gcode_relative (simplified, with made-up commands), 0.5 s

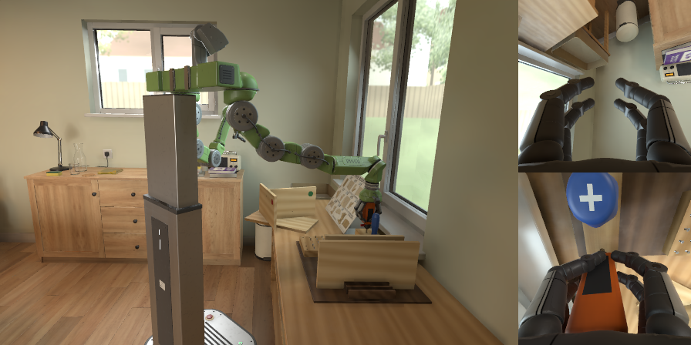R 590 -499 881, 6 7 -100, -71 70 0, 6, tips 20 -5 140, 18 17 143, -18 22 145, -18 -29 145. L 626 348 1183, 75 16 -64, -20 98 0, 30, tips 18 23 146, 18 -23 147, -18 -23 147, -18 23 147. Base. Camera -683 -1067 1362, 69 69 -20, 71 -70 1

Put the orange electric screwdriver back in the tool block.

T1 G91 G1 X0.3 Y0.0 Z0.1 A0.0 B0.0 C0.0 S0.0
T2 G91 G1 X0.0 Y0.0 Z0.0 A0.0 B0.0 C0.0 S30.3
